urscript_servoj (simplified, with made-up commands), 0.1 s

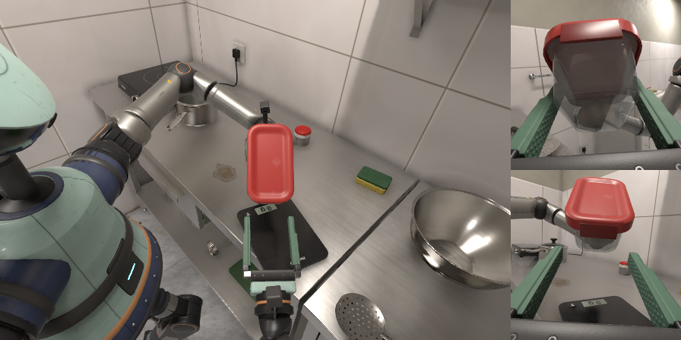R joints 26 1 -20 96 -73 65 -64, 417 88 153, -8 95 29, 100 9 -2, 80. L joints -52 111 32 100 36 76 -120, 410 208 233, 4 -95 30, -100 -4 0, 78. Torso joints 292. Camera 393 -276 622, -2 75 -66, 100 5 3
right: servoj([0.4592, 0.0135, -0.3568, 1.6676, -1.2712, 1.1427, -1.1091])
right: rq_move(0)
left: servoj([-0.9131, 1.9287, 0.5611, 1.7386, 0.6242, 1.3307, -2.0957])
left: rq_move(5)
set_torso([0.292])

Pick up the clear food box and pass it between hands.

right: servoj([0.4609, -0.0253, -0.4087, 1.6344, -1.2745, 1.0861, -1.1633])
left: servoj([-0.9130, 1.9282, 0.5613, 1.7394, 0.6247, 1.3305, -2.0963])
left: rq_move(35)
